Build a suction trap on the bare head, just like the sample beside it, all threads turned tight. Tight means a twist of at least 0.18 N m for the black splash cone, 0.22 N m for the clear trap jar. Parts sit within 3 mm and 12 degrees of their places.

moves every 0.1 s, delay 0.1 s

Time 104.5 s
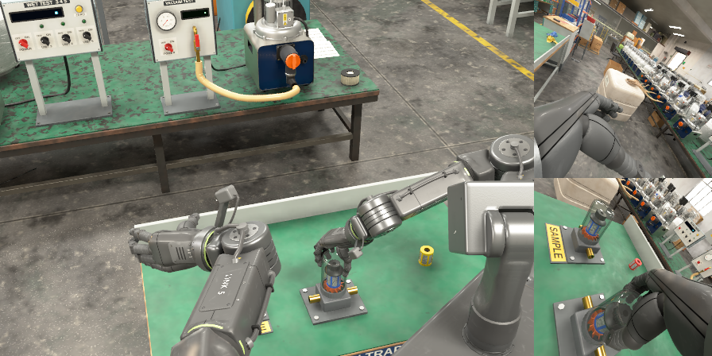C535 R529735503501600498427502568050t513509605i518571605m503572605r489567602l476566592e619674510 L455653440472534589594492533081t513510603i518411604m503411605r489410602l476412586e483633335

R499499501502564500500e429449482
R499499502502564499500e426443470
R500499502502564498500e427446461
R501499503502565498500e433456457
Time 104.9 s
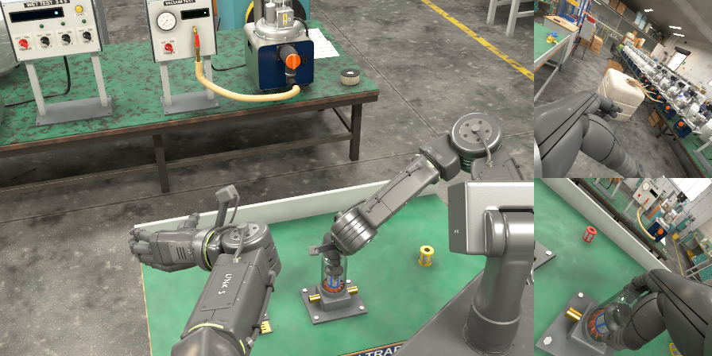C535 R528735504499600498503502600049t513509605i518570605m503572605r489567602l476566592e591655504 L455653440472534589594492533081t513510603i518411604m503411605r489410602l476412586e483633335

R501499503501565499500e440468457
R502499502501562499500e449479461
R501498501501545500500
R501498500501525499500e480496484
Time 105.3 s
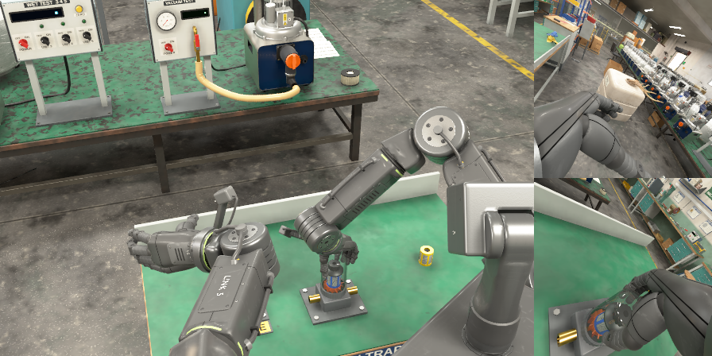C535 R529735505499600500567501575049t513509605i518570605m503572605r489566602l476566592e573646492 L455653440472534590594492533081t513510603i518411604m503411605r489410602l476412586e483633335

hold
hold
hold
hold
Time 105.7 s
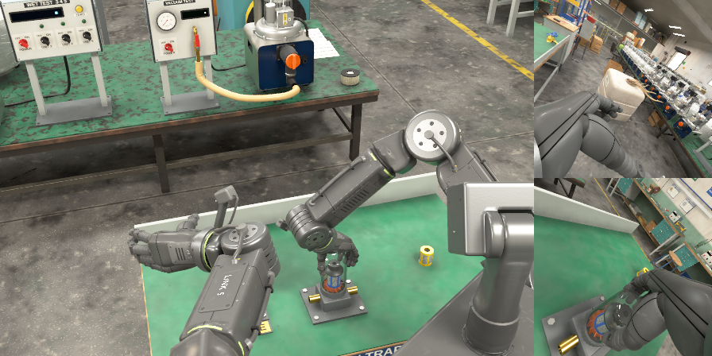C535 R529735505500600500572500569049t513508605i518570605m503572605r489566602l476566592e571646490 L455653440472534590594492533081t513510603i518411604m503411605r489410602l476412586e483633335

R501499500500499500500t501517498i500491499m500494499r500498500
R501499500500498500500t500502500i500499500m500499500r500499500
R501499499500496500500t500499500i500501500m500501500r500501500l500501500
R500499499500490499500t500499500i500502500m500502500r500502500l500502500
R500499499500473500500t500499500i500502500m500502500r500503500l500503500e506489496
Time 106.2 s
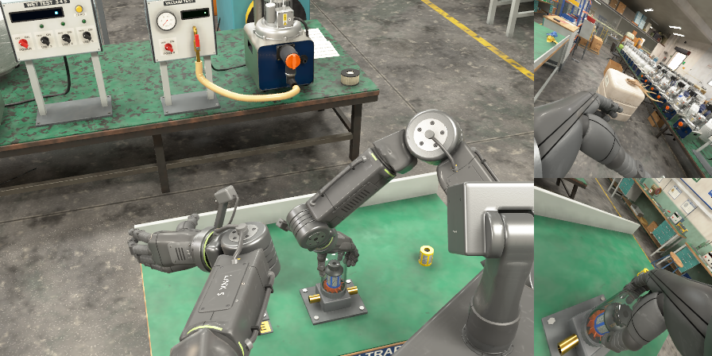C535 R529735505499600500570501571053t513506605i518572605m503573605r489567602l476566592e572645490 L455653440472534590594492533081t513510603i518411604m503411605r489410602l476412586e483633335

R500499498500455500500t500498500i500502500m500503500r500503500l500503500
R501499497500443500500t500493500i500506500m500506500r501510500l500508499
R502500496500438500500t500494500i500505500m500504500l501508499e543501523
R501500496500436500500t500497500i500503500m500501500r500506500e559522540
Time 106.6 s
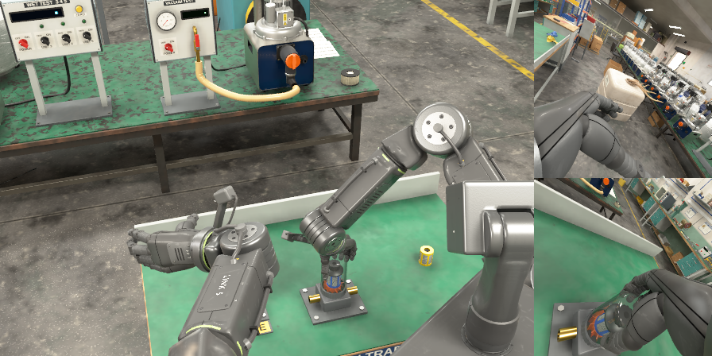C535 R528735504500600500526500597062t513502605i518576605m503578605r489575602l476573592e580641491 L455653440472534590594492533081t513510603i518411604m503411605r489410602l476412586e483633335

R501500496500436501500l501502499e572542550
R502499497500436501500l500502499e579556548
R503499498500436501500e580563538
R504498499500436501500e576565526
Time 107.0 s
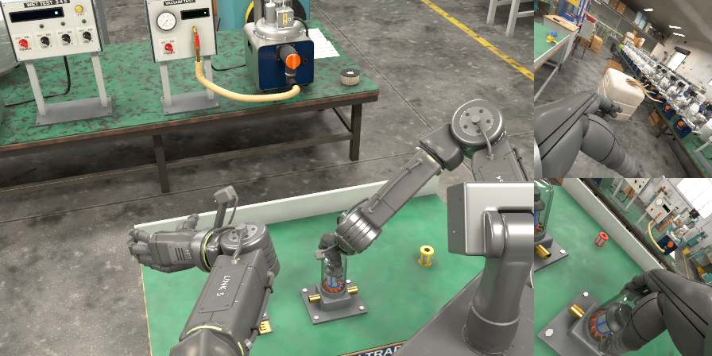C535 R528735503501600499452501587064t513501605i518578605m503578605r489578602l478576591e605657506 L455653440472534590594492533081t513510603i518411604m503411605r489410602l476412586e483633335

R504499500500437501500e565553514
R505499501500437501500e548539505
R504499501500440502500
R501498501500457503500
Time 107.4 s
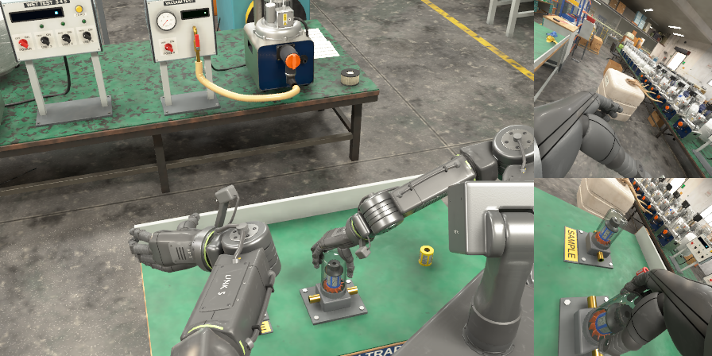C535 R529735502502600500408502539064t513501605i518578605m503578605r489578602l478576591e621669509 L455653440472534590594492533081t513510603i518411604m503411605r489410602l476412586e483633335

hold
hold
hold
hold
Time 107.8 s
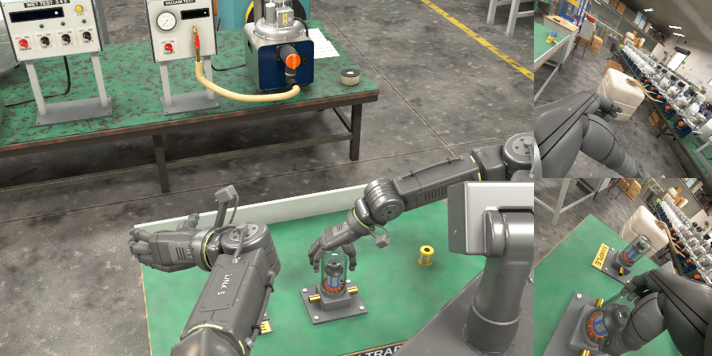C535 R529735503500600501400500502064t513501605i518578605m503578605r489578602l478576591e625672509 L455653440472534590594492533081t513510603i518411604m503411605r489410602l476412586e483633335

hold
hold
hold
R502500499
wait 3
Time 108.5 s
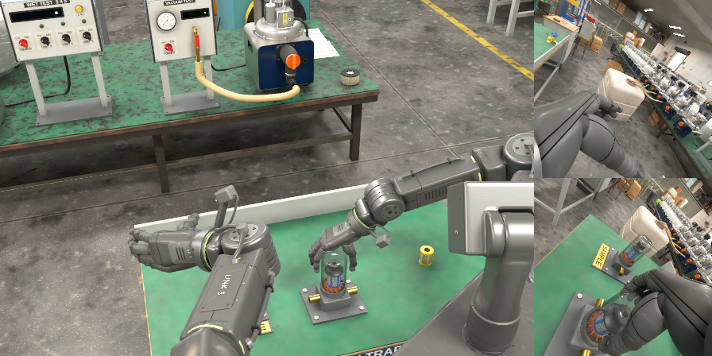C535 R530735502500600500400500503064t513501605i518578605m503578605r489578602l478576591e625673509 L455653440472534590594492533081t513510603i518411604m503411605r489410602l476412586e483633335

hold
Rt500504500i500495500m500495500r500496500l499495500
hold
R500499499500501500500t500504500i500495500m500495500r500495500
R500499499500503500500t500504500i500495500m500495500r500495500l500495500
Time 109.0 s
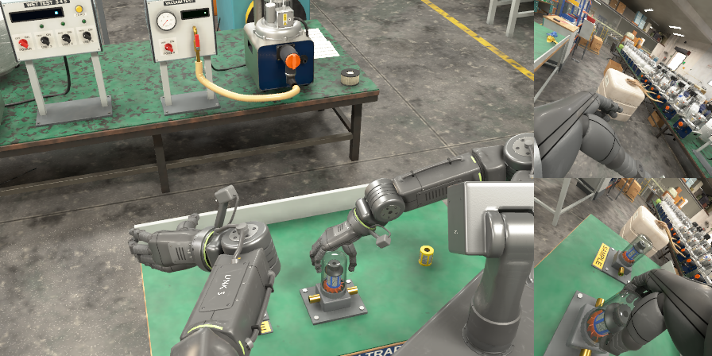C535 R530735503500600500400500503057t513504605i518573605m503574605r489574602l477571592e625673509 L455653440472534590594492533081t513510603i518411604m503411605r489410602l476412586e483633335

R500499499500508500500t500504500i500495500m500499500r500495500l500494500
R500500499500515500500t500504500i500499500r500495500l500494500
R500500499500531499500i499498500m500498500r500496500l500501500
R499500500500547499500t501514499i499492499m500494499r500497500
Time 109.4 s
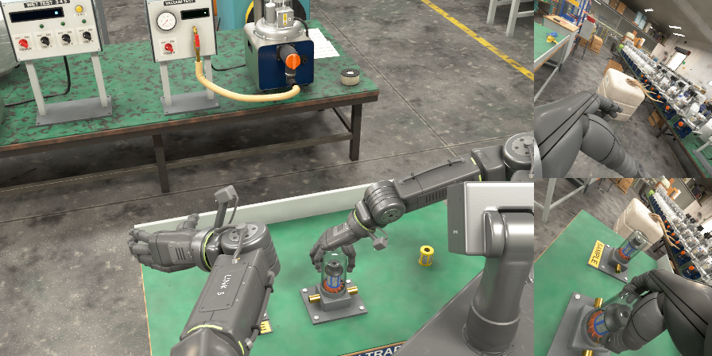C535 R530735502501600500402501520053t512507605i518571605m503573605r489568602l477565592e624672509 L455653440472534590594492533081t513510603i518411604m503411605r489410602l476412586e483633335

R498500501500558500500t502525496i499485498m500491498r500497499e468493503
R498499501501563501500t502527495i499483498m500489498r501496499
R499500501501564501500t502528494i499482498m501488498r501495499e445478498
R499500501501565501500t501528494l500497500e433461488
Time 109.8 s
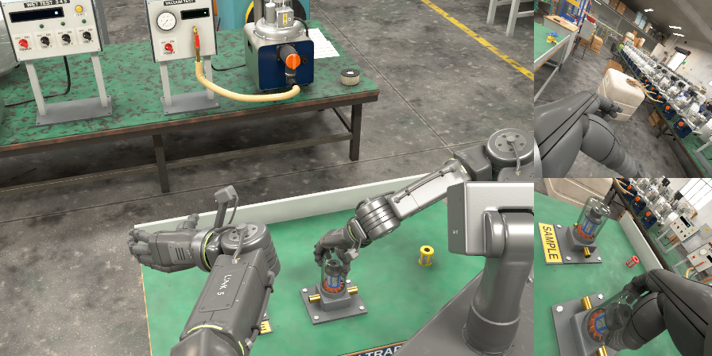C535 R529735503501600499431502572049t514509605i518570605m503572605r489568602l477568592e616671510 L455653440472534590594492533081t513510603i518411604m503411605r489410602l476412586e483633335

R500500502501565500500e427448476
R501500502501565499500e426446465
R501499502501565499500e429450456
R502499502501565499500e433458451
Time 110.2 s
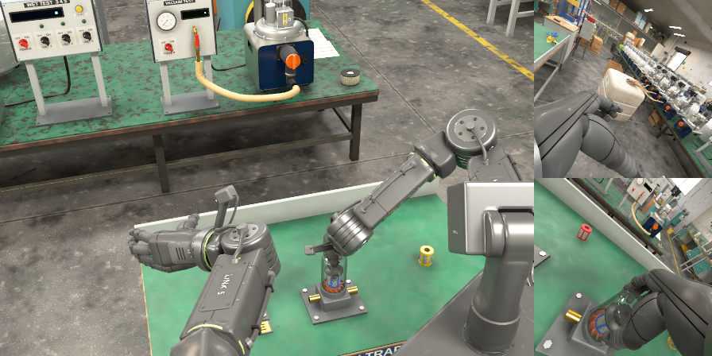C535 R528735504500600499500501600049t514509605i518570605m503572605r489568602l477565592e594656505 L455653440472534589594492533081t513510603i518411604m503411605r489410602l476412586e483633335

R503499502501565499500e439469451
R503499502501561500500e453487464
R502499500501543500500
hold
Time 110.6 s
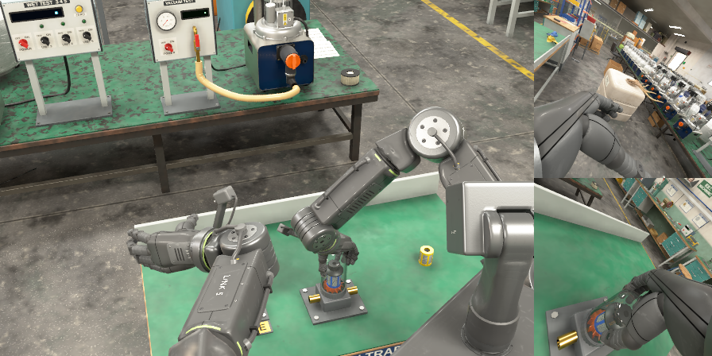C535 R529735505500600500571500570049t515509605i518570605m503572605r490567602l477565592e571645489 L455653440472534590594492533081t513510603i518411604m503411605r489410602l476412586e483633335

R502499499500508500500
hold
Rt499529493
R501499499
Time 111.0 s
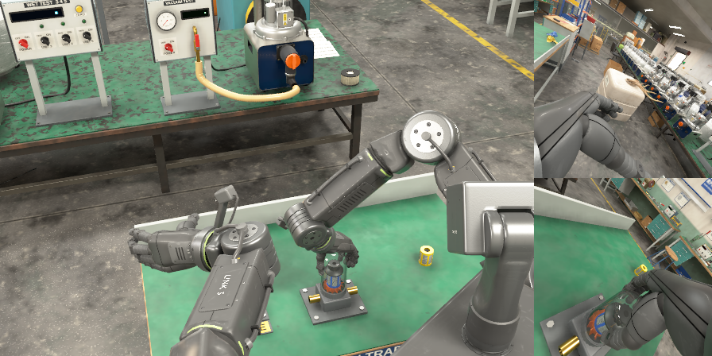C535 R529735505499600500576500565049t515509605i518570605m503571605r490567602l477565592e570645489 L455653440472534590594492533081t513510603i518411604m503411605r489410602l476412586e483633334

R501499499500498499500t499515498i499491499m500494499r500498500
Rt501500500i500499500m500499500r500499500
R501499499500496500500t500499500i500501500m500501500r500501500l500501500
R501499499500494500500t500499500i500502500m500502500r500502500l500502500
R500499499500482500500t499499500i500502500m500502500r500503500l500503500
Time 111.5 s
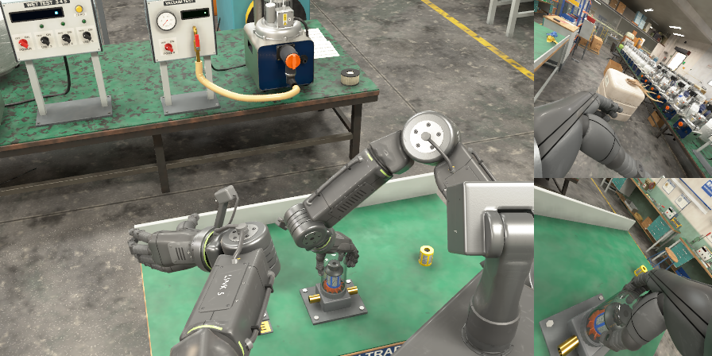C535 R529735505500600500575500567053t515507604i519572605m503573605r489568602l477565592e570645489 L455653440472534590594492533081t513510603i518411604m503411605r489410602l476412586e483633334

R500500499500463500500t499498500i500502500m500503500r500503500l500504500
R500500498500446500500t499492500i500506500m500507500r500509500l500510499e522485502
R501499497500437500500t498494500i499504500m500505500l500510499e535491514
R501499495499434500500i499503500m500502500e551509532
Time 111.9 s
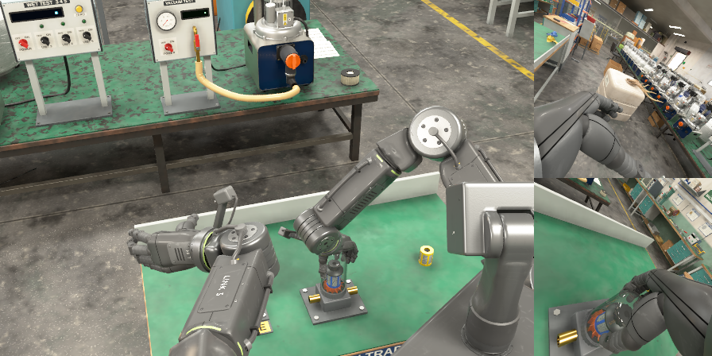C535 R528735504500600500539500592062t514502605i519576605m503578605r489574602l476574591e577641490 L455653440472534590594492533081t513510603i518411604m503411605r489410602l476412586e483633335

R501500495499434501500t499500500m500498500e567531548
R501500496499434501500l500501500e577549551
R502499498500434502500e582560544
R503499499500435502500e581565533
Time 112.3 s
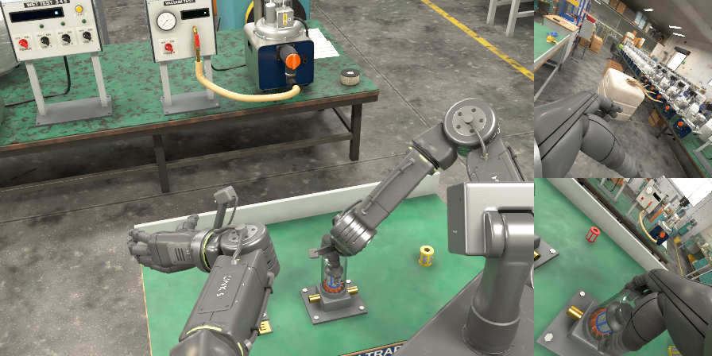C535 R528735503501600499471502596064t513501605i518578605m503578605r489578602l477578591e594649501 L455653440472534590594492533081t513510603i518411604m503411605r489410602l476412586e483633335

R504498500501435502500t499500500e573562520
R505499500501436501500e557545509
R505499501500437501500
R503499501500439502500e522517500
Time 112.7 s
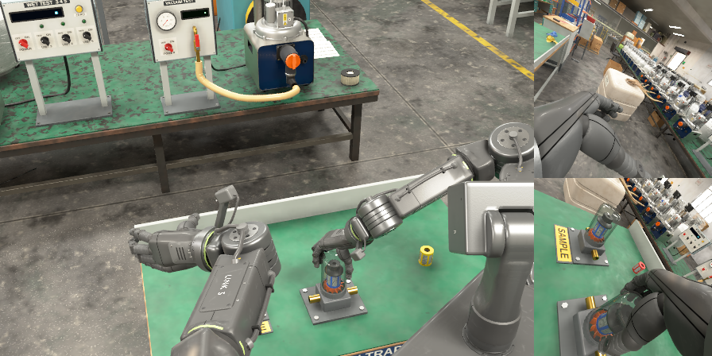C535 R529736502502600500408502539064t513501605i518578605m503577605r489578602l477578591e622670509 L455653440472534590594492533081t513510603i518411604m503411605r489410602l476412586e483633335

R502498502499440502500e510525503
R502498502499440502500
R502499502498438501500
R502499500498441502500
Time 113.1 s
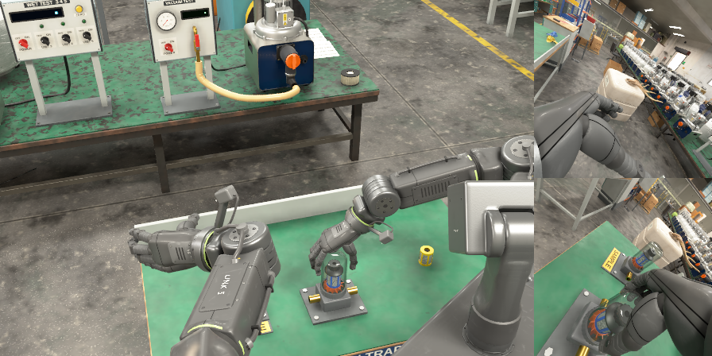C535 R530735503502600501405502469064t512501605i518578605m503577605r489578602l477578591e623677510 L455653440472534590594492533081t513510603i518411604m503411605r489410602l476412586e483633335

R501498499498458502500
R500498498499478502500
hold
hold
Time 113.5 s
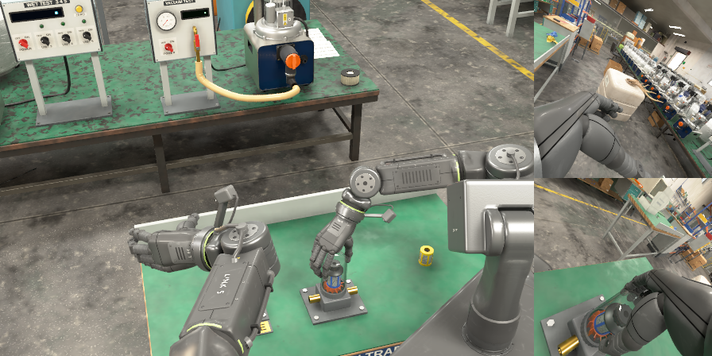C535 R531735503500600500428500431064t512501605i518578605m503577605r489578602l477578591e618681511 L455653440472534589594492533081t513510603i518411604m503411605r489410602l476412586e483633335

hold
hold
hold
hold
R501499500
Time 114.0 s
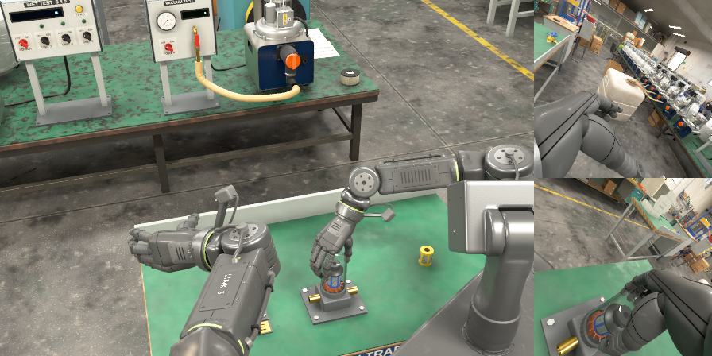C535 R531735503500600500429500430064t512501605i518578605m503577605r489578602l477578591e618681511 L455653440472534590594492533081t513510603i518411604m503411605r489410602l476412586e483633335

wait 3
R500500499t500503500i500497500m500497500r500496500l500496501
Rt500505500i500496500m500495500r500494500l500495501
R500500499500501500500i500496500m500495500l500495501
R500499500500503500500t500505500i500496500m500495500r500495500l500498499
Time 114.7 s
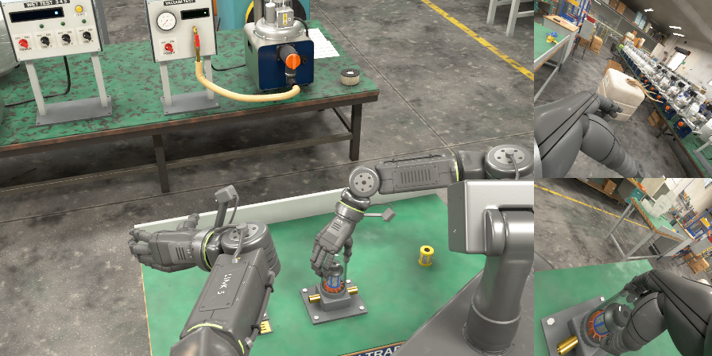C535 R530735503500600500428500430056t513505605i518574605m503573605r489573602l477571593e618681511 L455653440472534590594492533081t513510603i518411604m503411605r489410602l476412586e483633335

R501499499500508500500t500504500i500496500m500495500r500495500
R500499499500515500500t500499500i500495500m501500500r500495500
R500500499501531499500t500499500i500495500r500495500l500497499
R499500499501548499500t501506500i500498500m500498500r500498500l500498500e519485495
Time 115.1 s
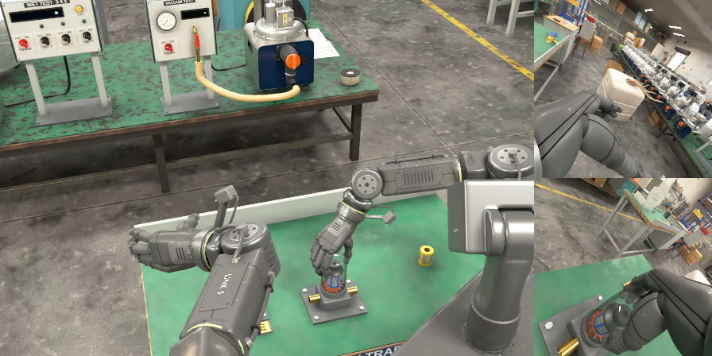C535 R530735503501600500418501443054t512505605i518570605m504572605r489567602l477570591e620680511 L455653440472534590594492533081t513510603i518411604m503411605r489410602l476412586e483633335

R499499498500558500500t501518498i499493499m500494499
R499499498500561501500t502528496i499487499m500491499r500497500e511488496
R498499498500563502500t502529494i499485498m500490498r500496500
R497499499500564502500t502529494i499482498m500488498r501495499l500498500
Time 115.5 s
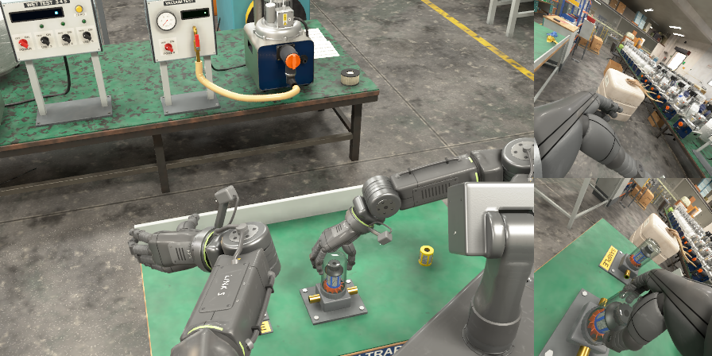C535 R530736503502600500400502500050t512509604i518571605m504572605r489567602l477568592e625676509 L455653440472534590594492533081t513510603i518411604m503411605r489410602l476412586e483633335

R497498500500566502500l500497500
R497498500501565501500e459492504
R498498501501557501500m500488498e454483501
R498498500502548501500e453474497
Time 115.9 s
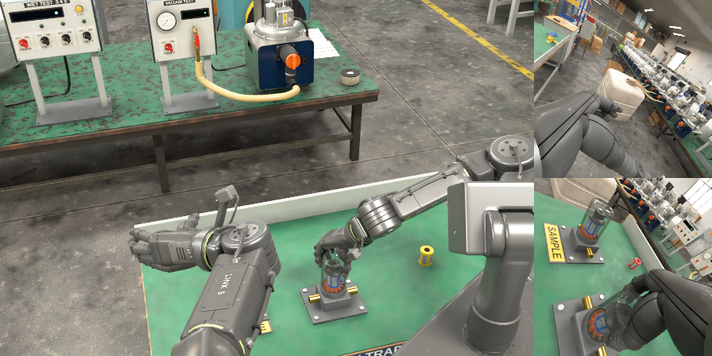C535 R529736503500600499433501574049t512508605i518570605m503572605r489566602l477566592e614673511 L455653440472534589594492533081t513510603i518411604m503411605r489410602l476412586e483633335

R499498500501540500500e456471493
R500498501501537499500e457470490
R500498501501536499500e458468486
R500498501501535499500e458466482
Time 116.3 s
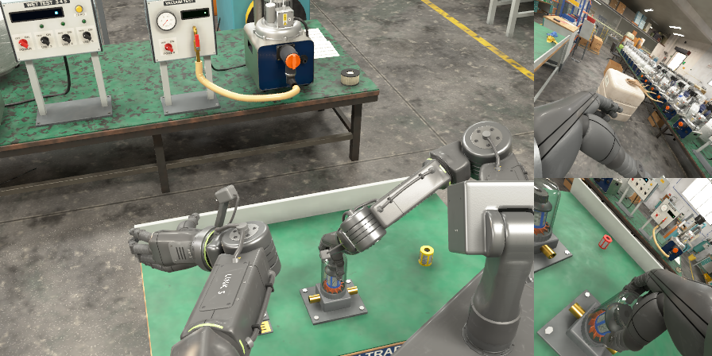C535 R528736503500600499473501596049t510508604i518569605m503571605r489566602l477565592e600663508 L455653440472534589594492533081t513510603i518411604m503411605r489410602l476412586e483633335

R501498500501526499500t505530494i499485498
R501498500e481485490
Rt509530494r500495500
hold
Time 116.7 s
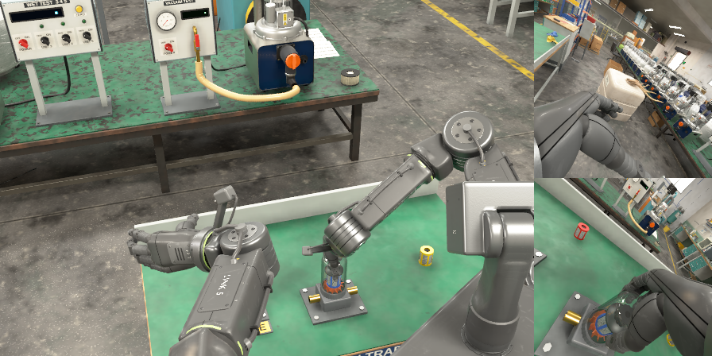C535 R528736504500600499494501600049t508508604i519569606m504572605r490567602l477565592e593657505 L455653440472534589594492533081t513510603i518411604m503411605r489410602l476412586e483633335

Rt510530494
hold
Rt510531494
hold
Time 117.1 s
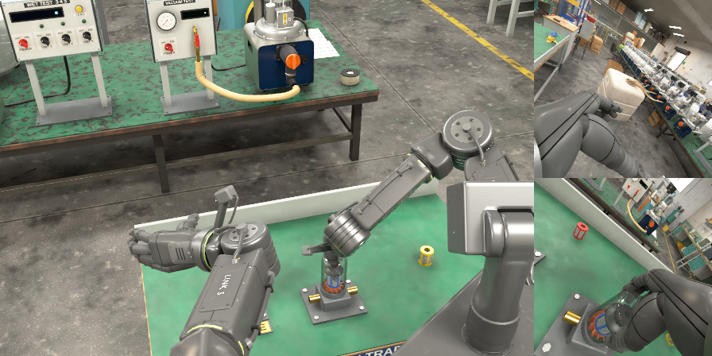C535 R528736504500600500494500600050t509508604i519569606m504572605r489567602l477565592e592657505 L455653440472534590594492533081t513510603i518411604m503411605r489410602l476412586e483633335

R502497499
hold
Rt510531494
hold
hold
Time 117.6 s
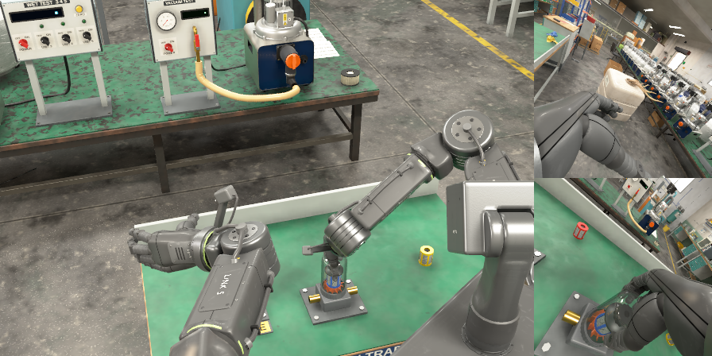C535 R528735504500600499494501600050t511508605i519569606m504572605r489566602l477565592e593657505 L455653440472534590594492533081t513510603i518411604m503411605r489410602l476412586e483633334

R501496499t505517498i499491499m500494499r500497500
Rt500502500i500499500m500499500r500499500e497493496
R501495499t499499500i500501500m500501500r500501500l500501500e496489494
R501493499t500499500i500501500m500502500r500502500l500502500e496486493
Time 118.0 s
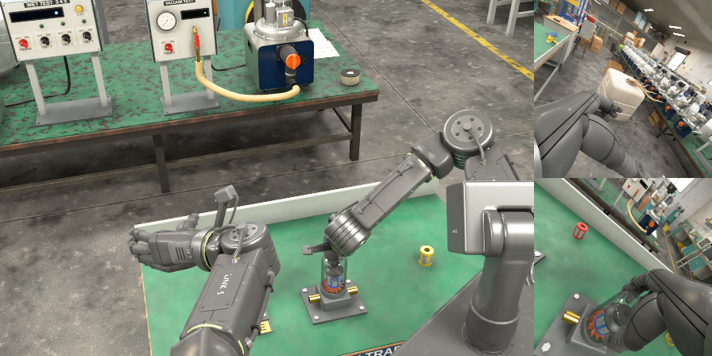C535 R528735504500600500494500600053t510506605i519570606m504573606r489567603l477566592e592655504 L455653440472534590594492533081t513510603i518411604m503411605r489410602l476412586e483633334

R501486499t500499500i500502500m500502500r500503500l500503500e499482491
R502478500500500501500t500498500i500502500m500502500r500503500l500504500e506477489
R508465506499498506500t501493500i499508500m500507500r500510500l500508500e530478493
R516456512497496512500t502489500i499512500m500512500r500514500l500513498e557486500
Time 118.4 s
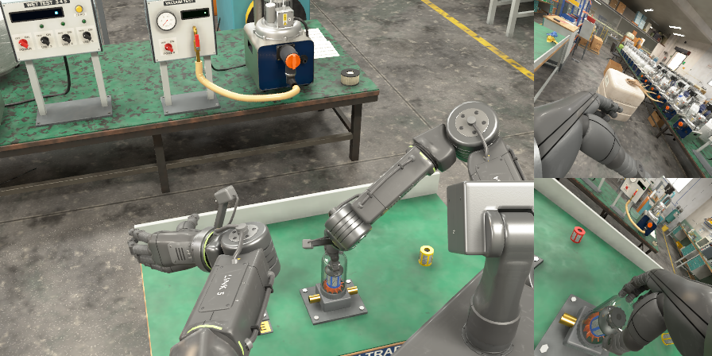C535 R529728504498600500494500600059t510503605i519574606m504576606r489572603l477572592e595648501 L455653440472534590594492533081t513510603i518411604m503411605r489410602l476412586e483633335

R526456520495493520500t502486498i499512499m499513499r500518499l500514495e586507508
R533462525494491525500i499510498e603533511
R536470527494490528500t501495499l500506497e608560508
R537475528493490529500l499506497e603579498
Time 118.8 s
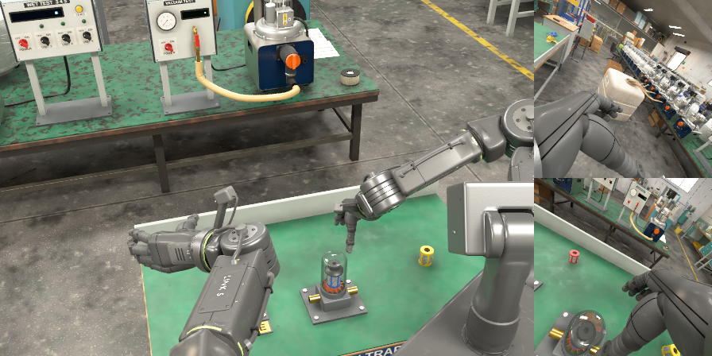C535 R538714511472596492484503599080t512490603i518588604m503589605r489589602l477583588e627656503 L455653440472534590594492533081t513510603i518411604m503411605r489410602l476412586e483633335

R536479529493490530500e591586485
R536481529494491529500e576582475
R531484525496492525500e555566472
R525487519497494519500e536546476
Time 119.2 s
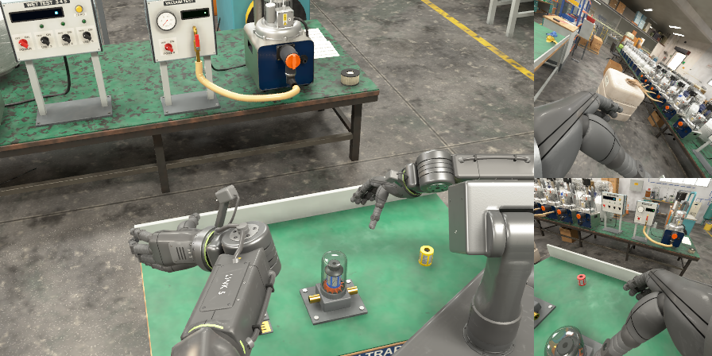C535 R549707520444580482472502596080t513489603i518589604m503589605r489590602l476588586e655683495 L455653440472534590594492533081t513510603i518411604m503411605r489410602l476412586e483633335

R515492511498497512500e519525485
R507496505499499506500e509511493
R502498501e503502498
hold
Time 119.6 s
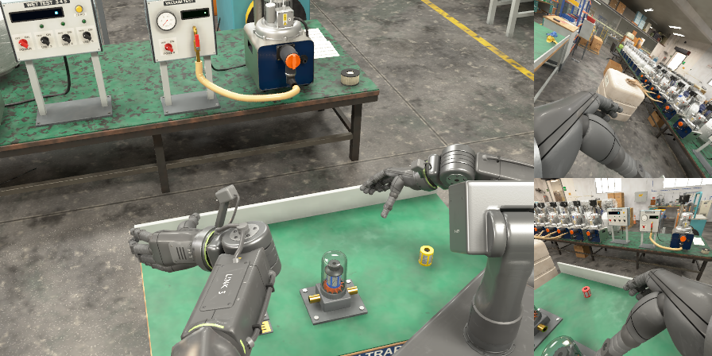C535 R553705523436574479469500595080t513489603i518589604m503589605r489590602l476588586e659689491 L455653440472534590594492533081t513510603i518411604m503411605r489410602l476412586e483633335

hold
hold
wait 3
R499501498
hold
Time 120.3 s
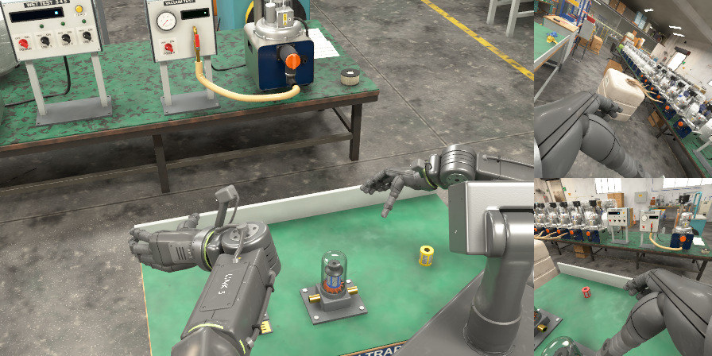C535 R553705523436574479469500595080t513489603i518589604m503589605r489590602l476588586e660689491 L455653440472534590594492533081t513510603i518411604m503411605r489410602l476412586e483633335

hold
hold
hold
hold
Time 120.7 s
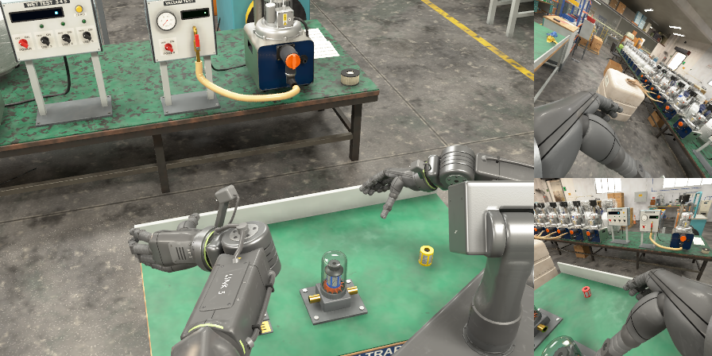C535 R552705523436574479469500595080t513489603i518589604m503589605r489590602l476588586e660689491 L455653440472534590594492533081t513510603i518411604m503411605r489410602l476412586e483633335

hold
hold
hold
hold
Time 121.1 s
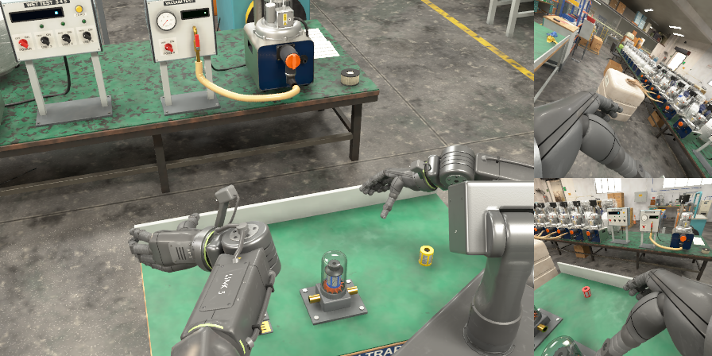C535 R552705523436574479469500595080t513489603i518589604m503589605r489590602l476588586e660689491 L455653440472534590594492533081t513510603i518411604m503411605r489410602l476412586e483633335

hold
hold
hold
hold
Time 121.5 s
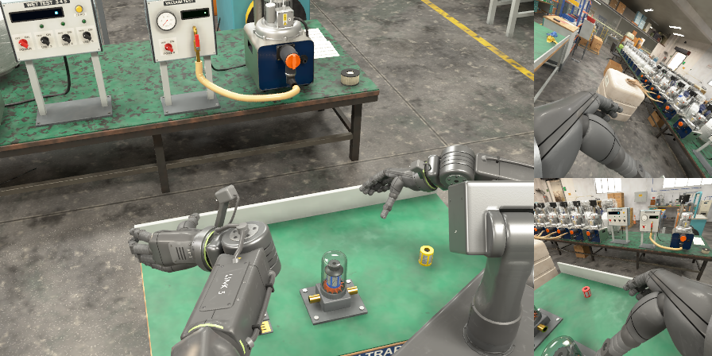C535 R552705523436574479469500595080t513489603i518589604m503589605r489590602l476588586e660689491 L455653440472534590594492533081t513510603i518411604m503411605r489410602l476412586e483633335

done
